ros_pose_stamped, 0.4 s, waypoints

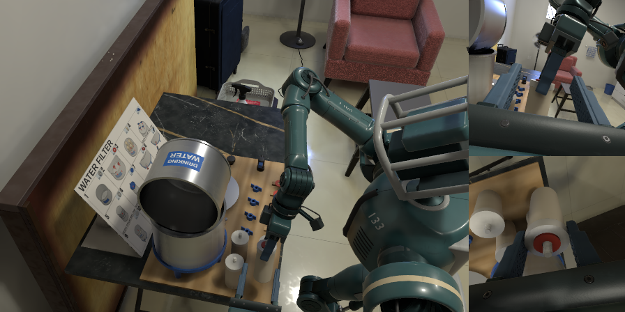R 347 59 941, 21 27 -94, -1 96 27, 49. L 350 155 983, 2 -98 22, -100 -2 1, 62. Base. Camera 333 682 1836, 12 -72 -69, -98 -20 3
right_pose: {position: {x: 0.3467, y: 0.0587, z: 0.9414}, orientation: {x: 0.010, y: 0.985, z: 0.137, w: 0.106}}
right_gripper: {position: 0.0489}
left_pose: {position: {x: 0.3498, y: 0.1553, z: 0.9834}, orientation: {x: 0.448, y: -0.437, z: 0.555, w: 0.548}}
left_gripper: {position: 0.0625}
base: {forward: 0.0000, left: 0.0000, turn_left: 0.000}

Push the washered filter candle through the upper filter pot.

right_pose: {position: {x: 0.3476, y: 0.0511, z: 0.9876}, orientation: {x: 0.029, y: 0.942, z: 0.317, w: 0.101}}
right_gripper: {position: 0.0389}
left_pose: {position: {x: 0.3497, y: 0.1554, z: 0.9831}, orientation: {x: 0.448, y: -0.436, z: 0.555, w: 0.549}}
base: {forward: 0.0000, left: -0.0001, turn_left: 0.000}
